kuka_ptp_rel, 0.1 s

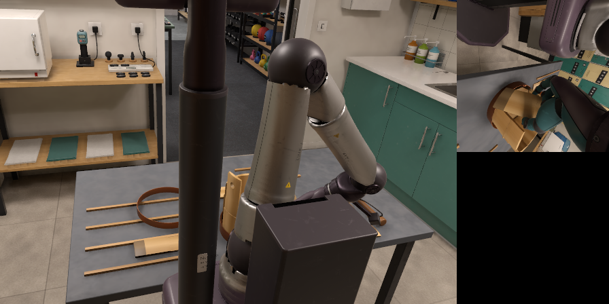R joints 44 14 -35 126 39 81 119, 252 -192 136, 80 8 -60, -38 84 -40, 34, tips 14 14 124, 15 80 126, 6 45 63, -10 43 56, -22 41 51. Torso joints 669. Base. Camera -422 251 729, 83 -30 -47, -31 -95 7

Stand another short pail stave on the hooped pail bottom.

PTP_REL {A1 0.14, A2 0.29, A3 -0.06, A4 1.05, A5 1.95, A6 1.01, A7 2.12}
GRIP(19.2)
